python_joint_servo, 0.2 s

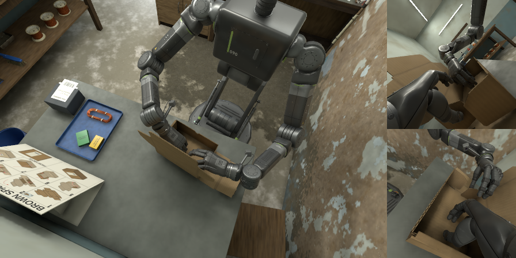R joints 51 27 -50 87 78 -76 -45, 474 -67 17, -1 0 -100, 5 100 0, 26, tips 16 25 124, 23 66 125, 6 67 125, -10 41 63, -21 39 57. L joints 33 23 -22 85 99 -67 -78, 505 56 76, 23 -61 -76, 2 78 -63, 74, tips 15 -2 125, 24 -91 126, 6 -91 125, -10 -41 66, -21 -39 59. Torso joints 273. Base. Camera 724 131 900, -37 -19 -91, -53 85 4
right.servo_j([0.888, 0.478, -0.871, 1.523, 1.358, -1.330, -0.788])
right.gripper.move(0.026)
right.move_thumb(0.016, 0.025, 0.124)
right.move_index(0.023, 0.066, 0.125)
right.move_middle(0.006, 0.067, 0.125)
right.move_ring(-0.010, 0.041, 0.063)
right.move_little(-0.021, 0.039, 0.057)
left.servo_j([0.575, 0.397, -0.377, 1.485, 1.728, -1.172, -1.362])
left.gripper.move(0.074)
left.move_thumb(0.015, -0.002, 0.125)
left.move_index(0.024, -0.091, 0.126)
left.move_middle(0.006, -0.091, 0.125)
left.move_ring(-0.010, -0.041, 0.066)
left.move_little(-0.021, -0.039, 0.059)
torso.move(0.273)
base.move(0.000, 0.000, 0.000)

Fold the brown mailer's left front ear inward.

right.servo_j([0.868, 0.476, -0.873, 1.509, 1.358, -1.312, -0.809])
right.gripper.move(0.028)
right.move_thumb(0.015, 0.025, 0.125)
right.move_index(0.023, 0.068, 0.125)
right.move_middle(0.006, 0.069, 0.125)
right.move_ring(-0.010, 0.041, 0.065)
right.move_little(-0.022, 0.040, 0.058)
left.servo_j([0.606, 0.454, -0.362, 1.496, 1.760, -1.220, -1.183])
left.move_index(0.024, -0.092, 0.126)
